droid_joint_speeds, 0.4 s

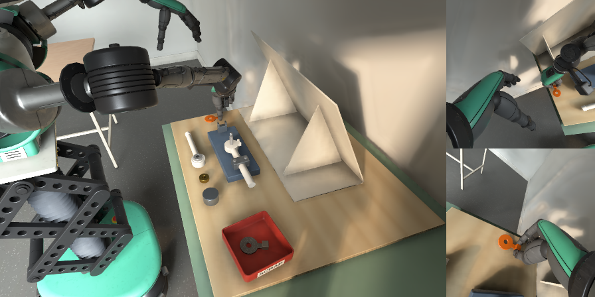R joints -63 142 52 84 141 -39 -53, 572 -120 28, -1 0 -100, 34 94 0, 3, tips 15 33 125, 16 59 127, 6 44 74, -10 40 66, -21 39 60. L joints 115 18 -79 98 71 -97 77, 495 -41 261, 0 0 -100, -100 0 0, 96, tips 15 12 123, 21 -106 124, 4 -106 125, -13 -107 122, -28 -104 102. Torso joints 220. Camera 268 -786 533, 31 67 -67, 89 -46 -5

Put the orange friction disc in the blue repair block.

[0.03, 0.00, 0.01, 0.00, 0.00, -0.03, 0.01, 1.00, 0.002, 0.025, -0.009, 0.004, -0.023, -0.009, -0.001, 0.000, -0.007, -0.001, 0.000, -0.007, 0.002, -0.001, -0.007, 0.00, 0.00, 0.00, 0.00, 0.00, 0.00, 0.00, 0.00, 0.000, 0.000, 0.000, 0.000, 0.000, 0.000, 0.000, 0.000, 0.000, 0.000, 0.000, 0.000, 0.000, 0.000, 0.000, 0.000]
